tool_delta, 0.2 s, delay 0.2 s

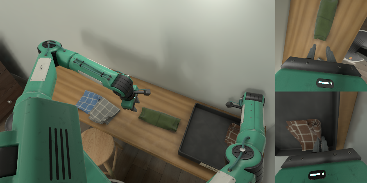R 550 893 422, 18 96 -20, 43 11 90, 5. L -6 801 506, 27 96 13, -28 21 -94, 35. Base. Camera 927, 0 80 60, 100 0 0

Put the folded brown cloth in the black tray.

R499503501498500501515 L500500500500500500500 B500500500
